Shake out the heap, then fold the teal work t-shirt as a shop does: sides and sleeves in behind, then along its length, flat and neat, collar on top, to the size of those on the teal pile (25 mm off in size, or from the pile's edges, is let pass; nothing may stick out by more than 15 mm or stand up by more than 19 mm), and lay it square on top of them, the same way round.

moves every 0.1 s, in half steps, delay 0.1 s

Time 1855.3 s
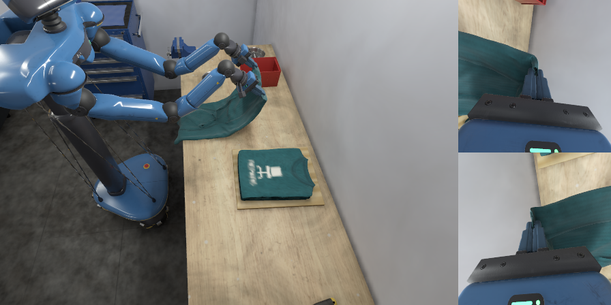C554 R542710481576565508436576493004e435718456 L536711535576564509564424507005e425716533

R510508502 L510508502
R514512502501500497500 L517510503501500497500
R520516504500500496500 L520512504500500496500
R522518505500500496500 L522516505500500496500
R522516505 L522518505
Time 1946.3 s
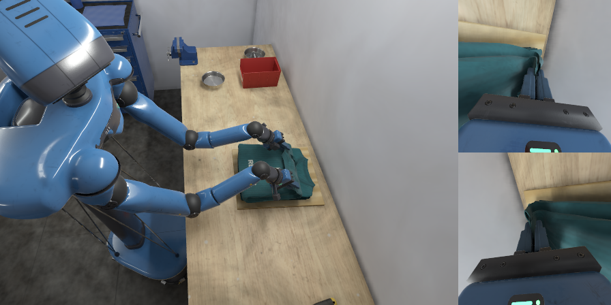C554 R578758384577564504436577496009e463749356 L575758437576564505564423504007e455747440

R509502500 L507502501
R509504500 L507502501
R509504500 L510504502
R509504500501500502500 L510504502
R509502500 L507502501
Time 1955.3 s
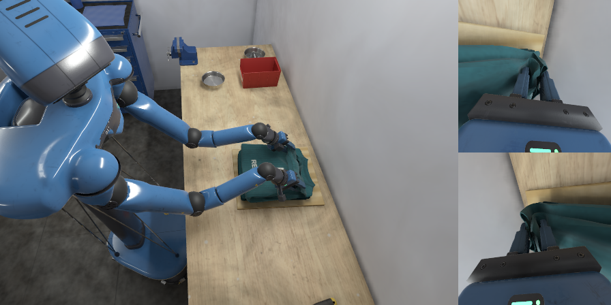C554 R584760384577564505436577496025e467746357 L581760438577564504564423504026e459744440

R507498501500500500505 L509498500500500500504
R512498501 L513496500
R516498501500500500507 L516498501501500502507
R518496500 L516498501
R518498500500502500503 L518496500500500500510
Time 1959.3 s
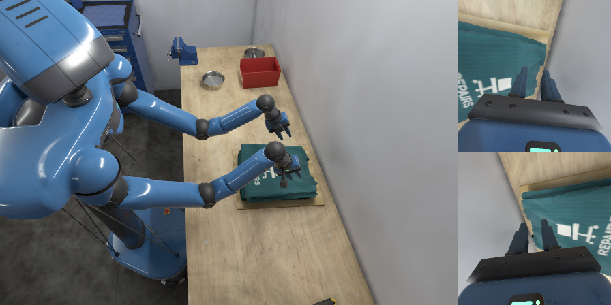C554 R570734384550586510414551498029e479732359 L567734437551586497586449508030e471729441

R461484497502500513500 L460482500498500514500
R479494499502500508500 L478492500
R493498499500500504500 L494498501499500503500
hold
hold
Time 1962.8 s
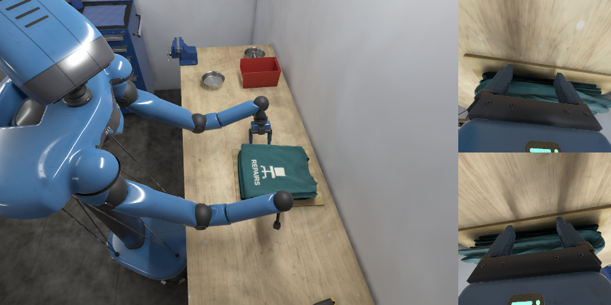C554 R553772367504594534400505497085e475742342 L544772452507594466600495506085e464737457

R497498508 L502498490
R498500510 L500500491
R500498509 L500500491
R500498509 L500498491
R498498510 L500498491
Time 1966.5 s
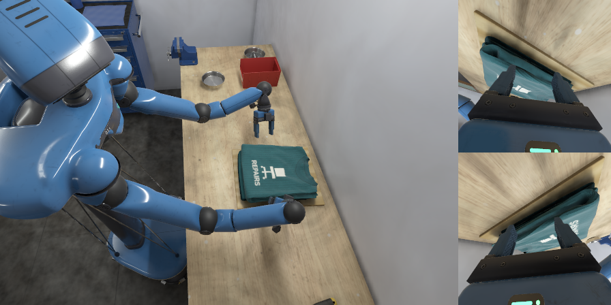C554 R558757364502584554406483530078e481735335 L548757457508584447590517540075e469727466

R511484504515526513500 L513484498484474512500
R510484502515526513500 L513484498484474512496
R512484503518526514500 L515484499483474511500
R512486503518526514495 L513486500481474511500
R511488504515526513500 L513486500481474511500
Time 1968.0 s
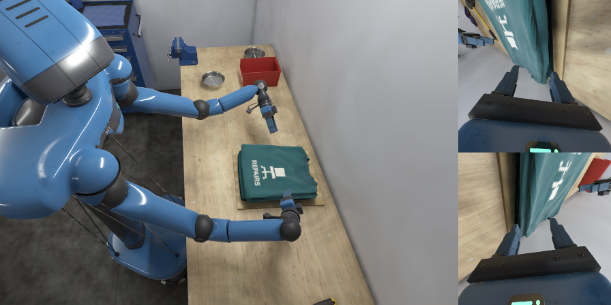C554 R568750366526557578463431563061e477739329 L560750456534557425531568566059e466728471

R510500506517526512496 L513500496483474511500
R510500506517526512500 L512500497482474513500
R512500505515526513500 L513500496481474511496
R512502507516526514500 L513502496483474511500
R512504507518526514496 L515502495483476511500
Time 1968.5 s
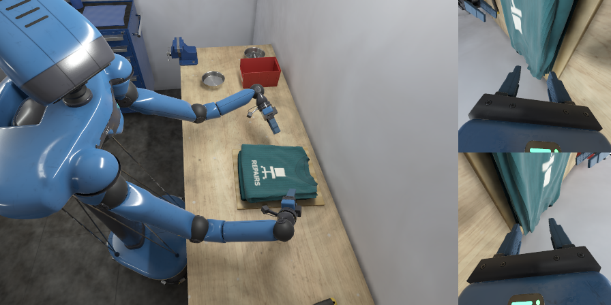C554 R571751368539549578488419558057e472744330 L564750455547549426507581558055e463733470

R512504507517526512500 L515504495483474511500
R512504507515526513500 L515504495484474512495
R512508510515526513500 L517508494484474512500
R514510511515526513495 L521510492483474511500
R517516512516526514500 L520516490483474511500
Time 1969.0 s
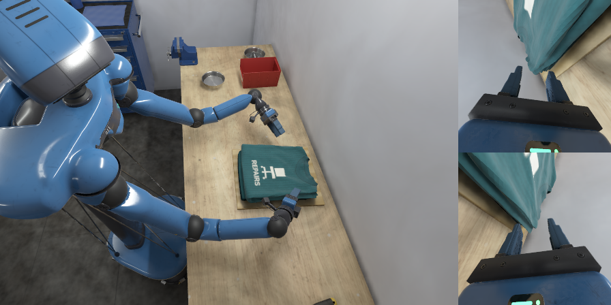C554 R574752370552543573511411544047e467748332 L568752454559544432484589543050e460738467

R516520514517524512500 L520520490483476511497
R512518512513520509500 L518516491486480509500
R508512507508516507500 L512512492490484507500
R504504505504508505500 L505506496
hold
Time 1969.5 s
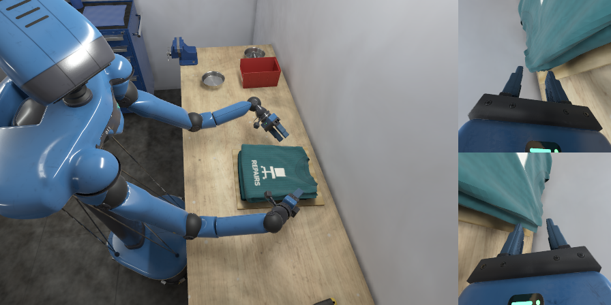C554 R578757373561541568528409530048e464751335 L573756451568541438470591527047e458741464

L500498500
hold
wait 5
R501502502
R502504504 L502502499
R503506505 L503504496
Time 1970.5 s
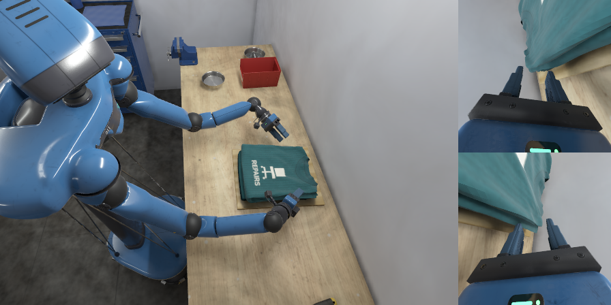C554 R578757374561541568528409530048e464751335 L573756451568541439470591527047e457742463

R504506505 L503506496
R505506506 L503506496
R505506506 L505504496
R505506506 L505504496500498500500
R505506506499500498500 L505504496
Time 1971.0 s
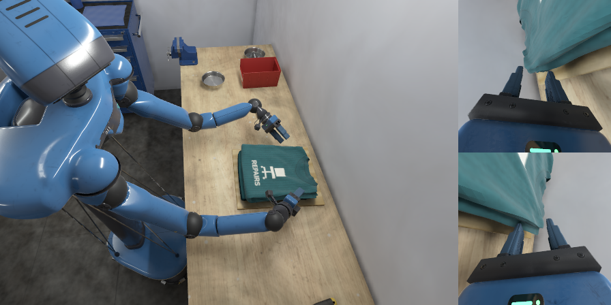C554 R580759375561541568528409530048e465750336 L574758450568540439470591527047e458741463

R506504508 L505506496
R506504508 L506504495
R506502508 L506504495
R506502508 L505504496
R507504510 L505504496
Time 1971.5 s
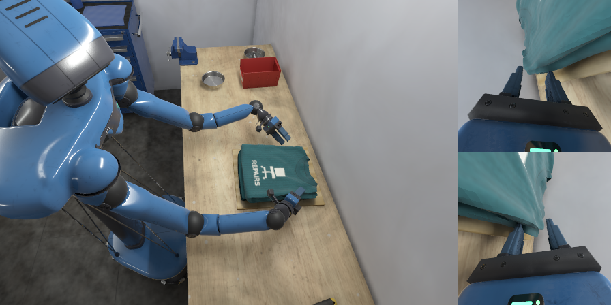C554 R581760377561541568527409530047e466749337 L576759449568541439470591527047e459740462

R506502508
L502502499
R501502502
hold
hold
hold
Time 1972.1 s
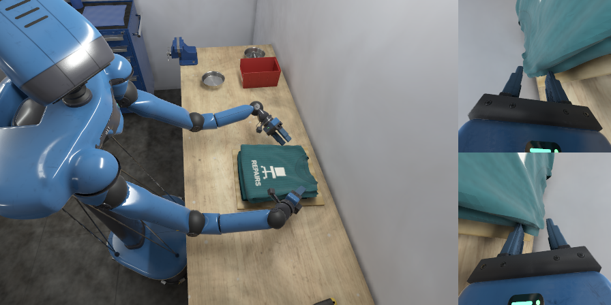C554 R582760378561541568527409530047e467749337 L576760448568541439470591527047e460740462

R503502505 L504500498
R504502507 L505500497
R506502508 L506500495
R507502510 L508500494
R508502512 L510500493
R510502511 L510500493
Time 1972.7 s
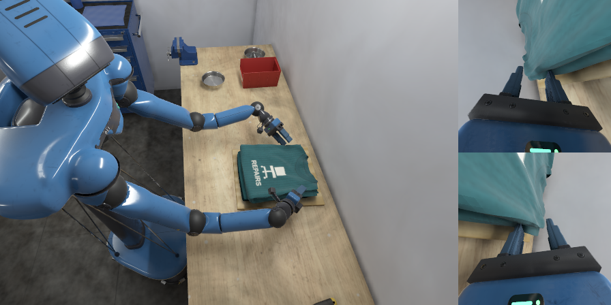C554 R583760379561541568527409530047e468748338 L578760447568541439470591527047e461739462

R509502509 L509502491
R507502510 L509502491
R508502512 L510502493
R509502514 L510502493
R509502514501500502500 L510502493
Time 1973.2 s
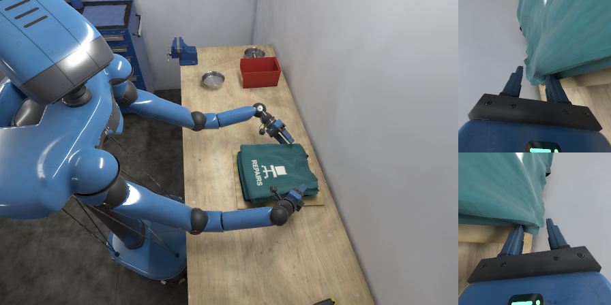C554 R585760381561541568527409530047e470746339 L580760445568541439470591527047e463737461

R508502512 L509502496498500501500
L507502496
R504502507
hold
hold
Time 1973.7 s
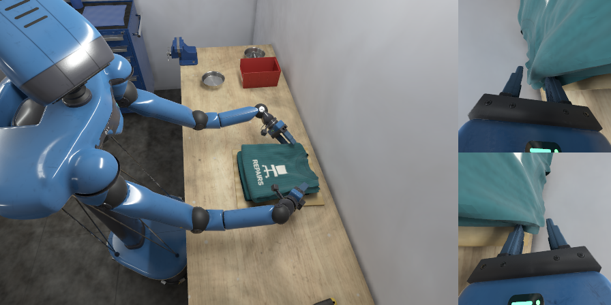C554 R587760383561541568528409530047e471745339 L582760444568540439470591527047e464735461

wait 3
R502500504
R502498504
L502500499
R502498504
R503498505 L502500499
R504498509 L503500496
R505498511 L505500496
R505500511 L505500496
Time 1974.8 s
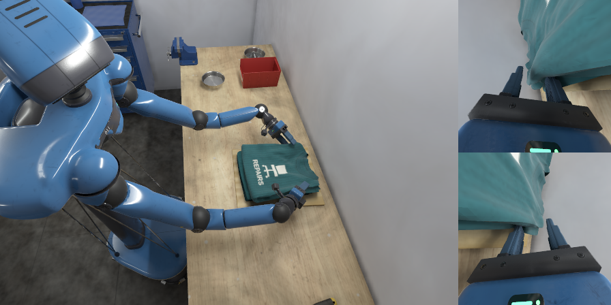C554 R587760384561541568528409530047e472744340 L582760443568540439470591527047e465735461

R504502509 L505500496
R504502509 L505500493
R507500510 L505500493
R507502510 L504500494
R507502510 L505502496
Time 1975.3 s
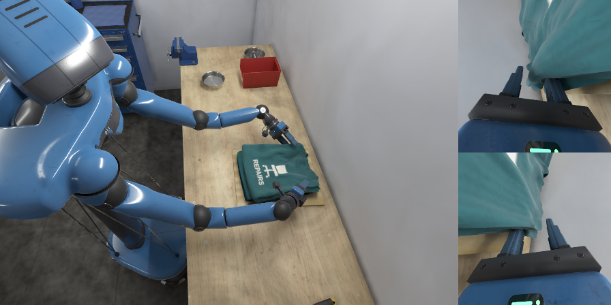C554 R588760386561541568528409530047e473743341 L583760442568540439470591527047e465734460

R505502511 L505502496
R504502507
hold
L502500499
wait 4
L503502501
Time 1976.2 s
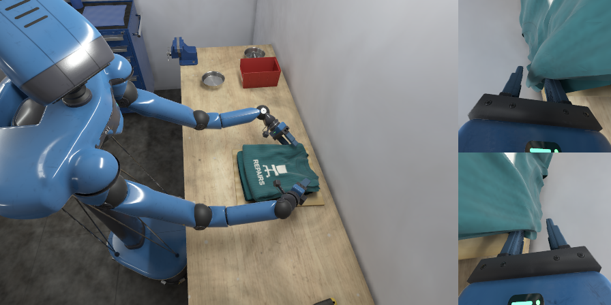C554 R589760388561541568528409530047e474742342 L584760441568540439470591527047e466733459

hold
hold
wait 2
R504502503 L504502498
R505502506 L505500496
R504502507 L505500493
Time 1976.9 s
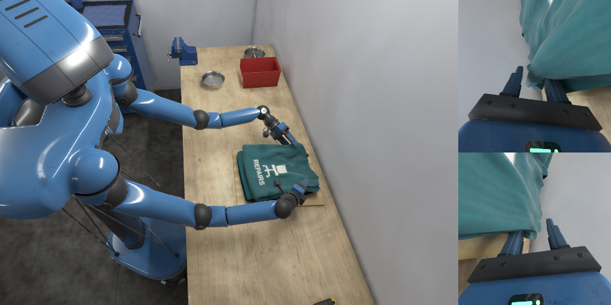C554 R589760388561541568528409530047e474742342 L584760441568540439470591527047e466733459

R504502507 L505500493
R505500506 L504500494
R505500506 L505500496
hold
hold
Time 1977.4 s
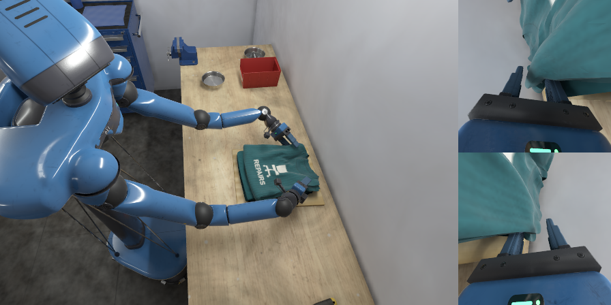C554 R590760389561541568528409530047e475741343 L585760439568540439470591527047e467732459

hold
R500502500500500500490 L502502499500500500491
hold
hold
L500500500
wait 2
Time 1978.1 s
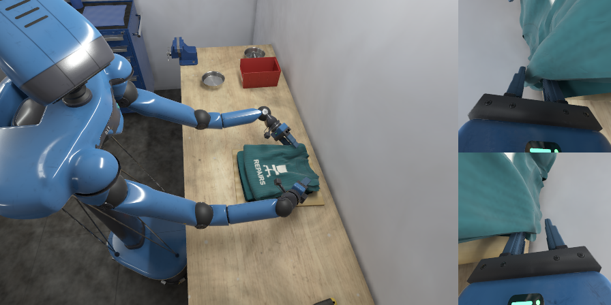C554 R590760389561541568528409530037e475741343 L585760439568540439470591527038e467732459

R500496500499500498491 L500500500500500500490
hold
L499498498
hold
hold
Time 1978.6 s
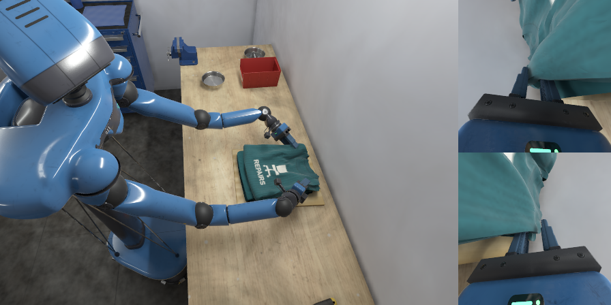C554 R590760390561541568527409530028e475741343 L585760439568541439469591527028e467732459

R500500500500500500490 L500500500500500500491
hold
hold
hold
R500498500500500500491 L500498500500500500491
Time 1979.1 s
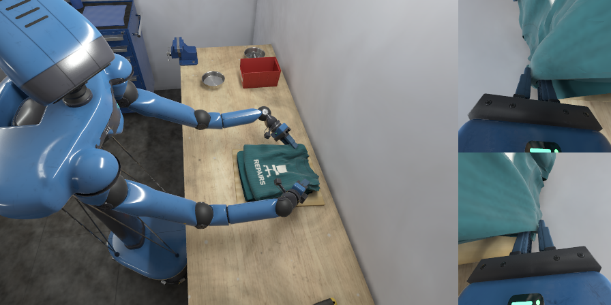C554 R590760389561541568527409530018e475741343 L585760439568541439469591527019e467732459

hold
L498500501500500500497
L498500501
hold
R500500500502500499495
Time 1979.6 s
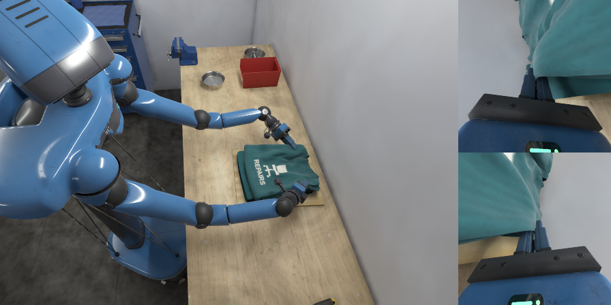C554 R590760390561541568527409531009e475741343 L585760439568541439469591527008e467732459

R500500500502500499495
hold
hold
hold
hold
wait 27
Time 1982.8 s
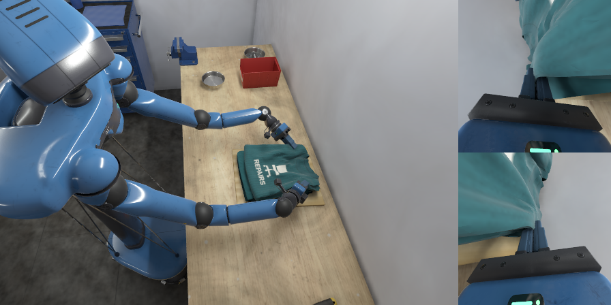C554 R590760390561540568527408530006e475741343 L585760439568541439469591527008e467732459

hold
hold
hold
hold
hold
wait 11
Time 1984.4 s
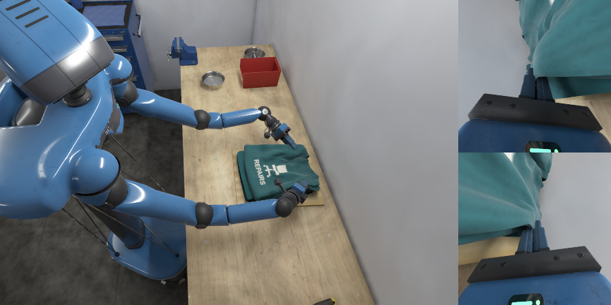C554 R590760390561540568527408530006e475741343 L585760439568541439469591527008e467732459

hold
hold
hold
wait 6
L499498498
hold
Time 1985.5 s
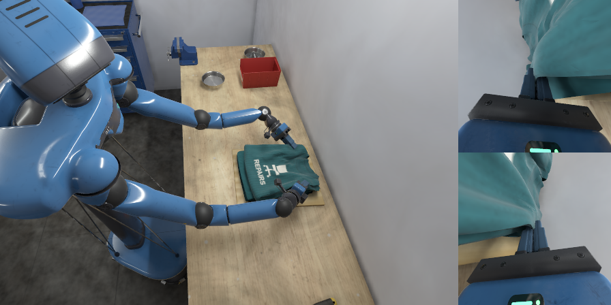C554 R590760390561540568527408530006e475741343 L585760439568541439469591527008e467732459

hold
hold
hold
hold
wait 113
R497498499496498495500 L498498501505504496500
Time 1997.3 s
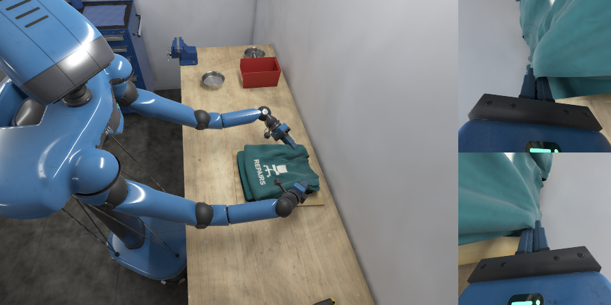C554 R590760390561540568527408530006e475741343 L585760439568541439469591527008e467732459

R496496497491494491500 L498496501509508491500
R496494497487490486500 L498492501514510487500
R494490496485488483500 L498490501518512482500
R491490495484486481500 L498492501520514481500
R491492495481486480500 L498492501520514481500
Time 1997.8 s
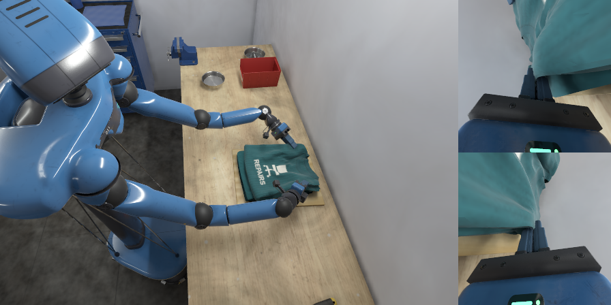C554 R589759389561541568516410540006e474742342 L585758439567540438481590538008e467732459

R493490495481486480500 L498490501518514482500
R491490495482486482500 L498488501518514482500
R489490496484486481500 L496488502520514481500
R490490498483486479500 L496488500520514481500
R489488496483484479500 L494490501517514480500
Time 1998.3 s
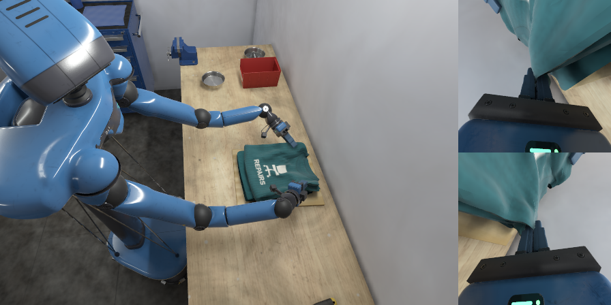C554 R587756388559541570493417555006e473743341 L584756440566541436502583555008e468731460

R488488497485484478500 L492488502517514480500
R488488497486484480500 L487488500517516480500
R486486498486486480500 L484488499517516480500
R486486498485486478500 L484488499517514480500
R485488496485484478500 L482486500517514480500
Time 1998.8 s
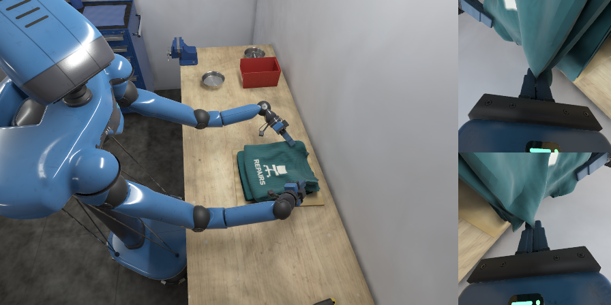C554 R584753387557540572469429564006e472744340 L582753440564540434525570567008e466733460

R485486496485484478500 L482486500517516480500
R483486497483486479500 L481486498517516480500
R481486498483486479500 L481484498517514480500
R481486498486486480500 L479486499517514480500
R481484498488484479500 L479486499516516479500
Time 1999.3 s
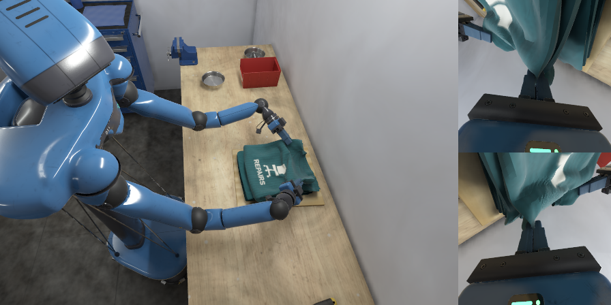C554 R580750386555540574447449567006e470746339 L577749439562539432546551572008e463736460

R480484496487484478500 L479484499515516480500
R479484497485486478500 L479482499515514480500
R478482500487486478500 L477482498516514479500
R475482499487484478500 L477482498516516479500
R474482497487484478500 L475482499515516480500
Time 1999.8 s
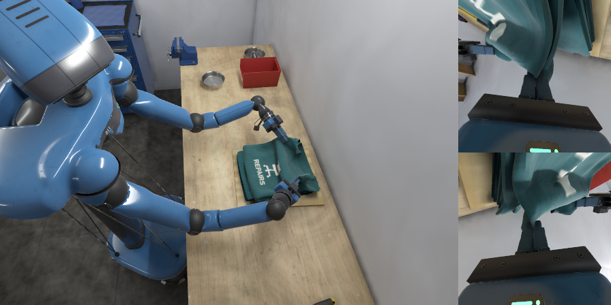C554 R574745386552538576429470564006e467748339 L571745439560538430565529571008e460740461

R474480497485486478500 L474482497515514480500
R475480499486486480500 L474482497515514481500
R479484499489488483500 L477482498514512484500
R484490499494492487500 L484488499510508488500
R490496498496496493500 L491494500504504494500
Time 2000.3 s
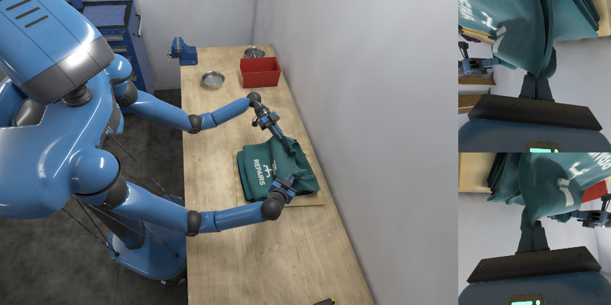C554 R567740385550538578417493556006e465750338 L564740438557538427577506564008e457743461

hold
hold
hold
hold
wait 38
R493492499497498495500 L493494499503504496500
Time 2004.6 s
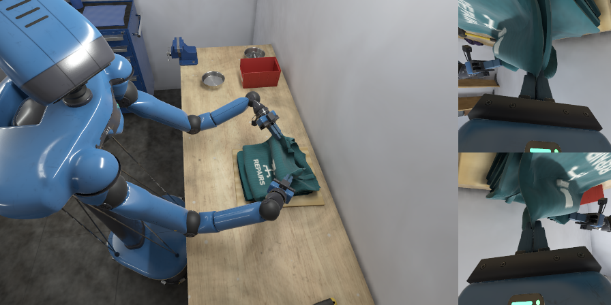C554 R566740385549538578416496554006e464751338 L563740438557537427578503563008e457743461

R486484498496494491500 L486486498506506490500
R476478496493490486500 L478478500508508485500
R471472494491488482500 L469472500509510482500
R469470495492488479500 L467470501511512481500
R467470496492488479500 L469472500511512481500
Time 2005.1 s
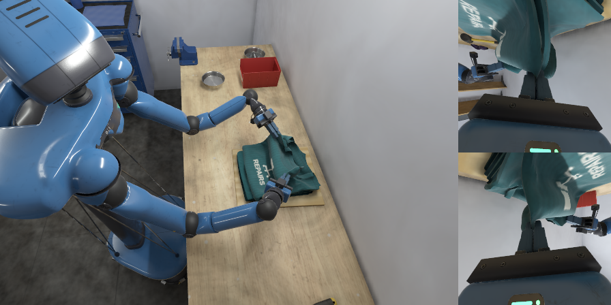C554 R562736384548536580413508549006e463752337 L559736438556536426581492558008e455745461

R467472496490488480500 L469472500510512480500
R468472498489490478500 L468472498510512480500
R468472498491490478500 L466472499510512480500
R467472496491490478500 L466472499512510479500
R467472496491490478500 L467472501512510479500
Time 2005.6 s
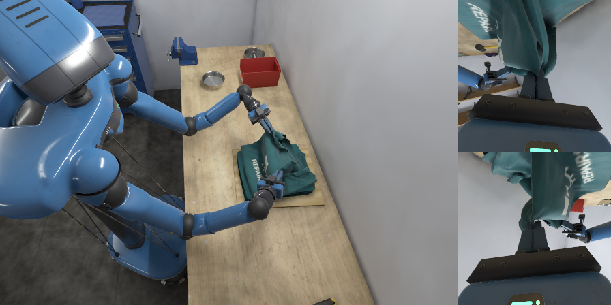C554 R553728384547534582412529538006e460754336 L550728438555533423583471547008e451748462

R469474495492490479500 L467474501510510480500
R475478494492492484500 L473480500510508484500
R482484495494494487500 L482484500507506488500
R490492498 L490490503
L496498502
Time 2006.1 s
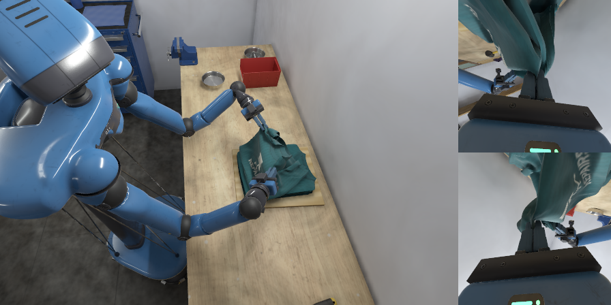C554 R546722383546531583416547529006e458755336 L543722437554531422580453537008e449750462

hold
hold
hold
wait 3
B496500500
B484501500
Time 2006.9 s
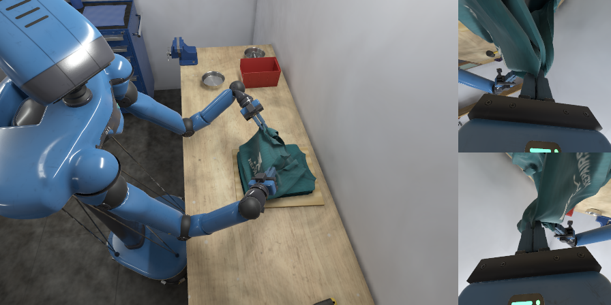C554 R545722383546531583417547528006e458756336 L542722437554531422580452537008e449750462

B468503500
B456504499
B452504499
B455503500
B466502500
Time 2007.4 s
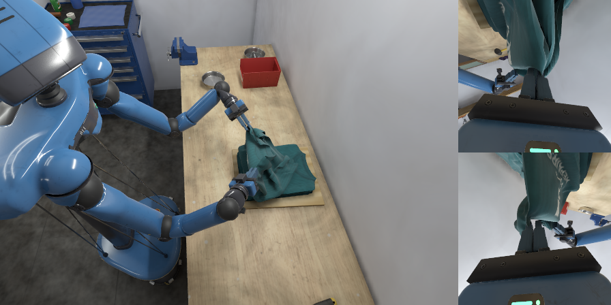C554 R524721382546531583417548529006e440756334 L521721436554530422580452536008e431750461

B482501500
hold
hold
hold
hold
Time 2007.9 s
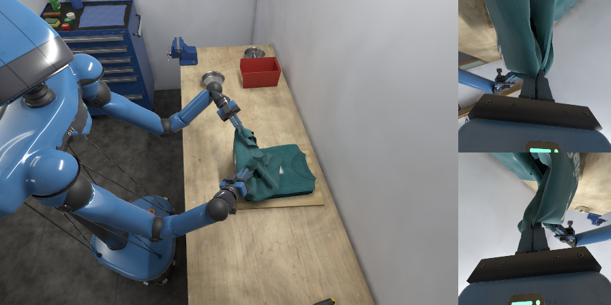C554 R519722381546531583416547529006e431756334 L517723435554531422580453537008e422750460

hold
hold
hold
hold
hold
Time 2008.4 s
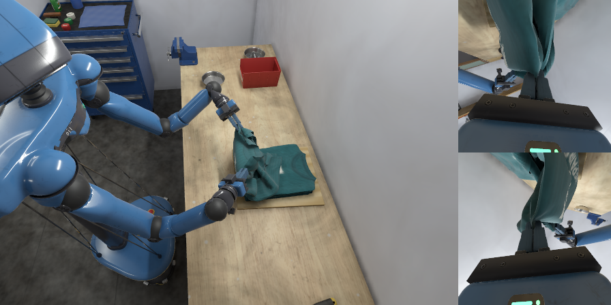C554 R518721381546531583417547529006e430756334 L515722435554531422580452537008e421750460

R498498501 L498498501500500500500
hold
hold
R501500497 L500500500
hold
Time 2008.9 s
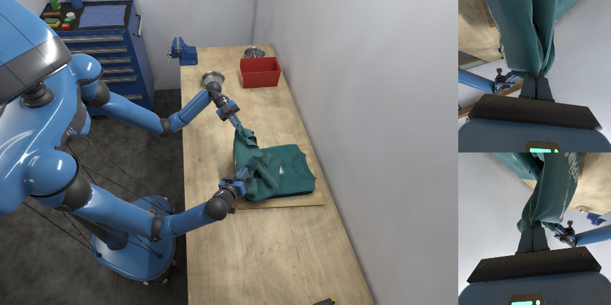C554 R518721381546531583417547529006e430756334 L515722435554530422580452536008e421750460

hold
hold
hold
hold
hold
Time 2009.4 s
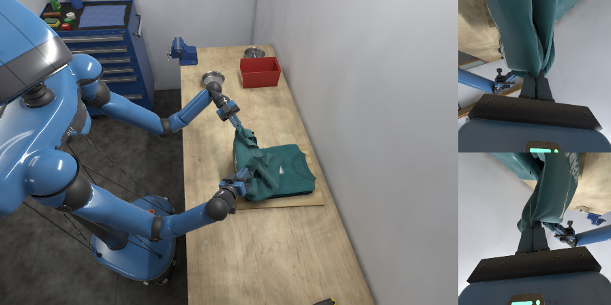C554 R518721381546531583417547529006e430756334 L515722435554530422580452536008e421750460

hold
R490490498498498496500 L492490502501502497500
R479480499497498495500 L479480503504502494500
R468472498496496491500 L466472503505504491500
R459468498496494487500 L458468500506504490500
R456472497496494487500 L454470502508504489500
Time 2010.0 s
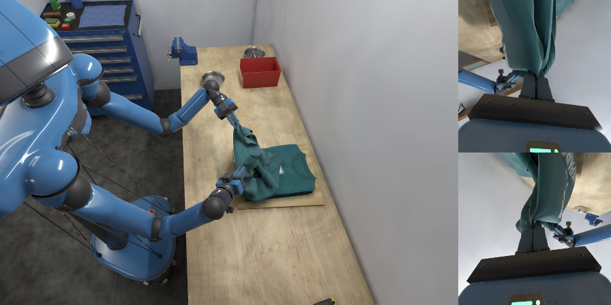C554 R514718381546531583418551526006e430756334 L511718435554530421578448534008e421750461

R456478497494494487500 L454478502507506488500
R454488496493494486500 L453486500507508488500
R454496496493492486500 L453496499509508487500
R451504495491490486500 L451506500511508486500
R450514493489490486500 L450514498512510488500
